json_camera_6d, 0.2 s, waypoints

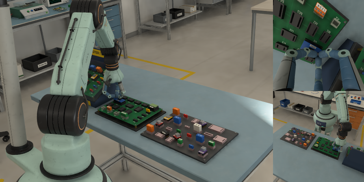R -98 30 1609, 8 89 44, -73 -25 64, 5, tips 0 -12 132, 8 5 132, -8 5 132. Base. Camera 740, -9 -90 -43
{"arm": {"position": [-0.098, 0.030, 1.609], "rotation": [-0.678, 0.376, -0.632, -0.731, -0.250, 0.636], "gripper": 0.005, "thumb": [0.000, -0.012, 0.132], "index": [0.008, 0.005, 0.132], "middle": [-0.008, 0.005, 0.132]}, "base": [0.000, 0.000, 0.000]}

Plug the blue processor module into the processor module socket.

{"arm": {"position": [-0.097, 0.036, 1.612], "rotation": [-0.684, 0.372, -0.627, -0.725, -0.252, 0.641], "gripper": 0.000, "thumb": [0.000, -0.010, 0.130], "index": [0.005, 0.003, 0.129], "middle": [-0.004, 0.002, 0.129]}, "base": [0.001, 0.000, 0.000]}
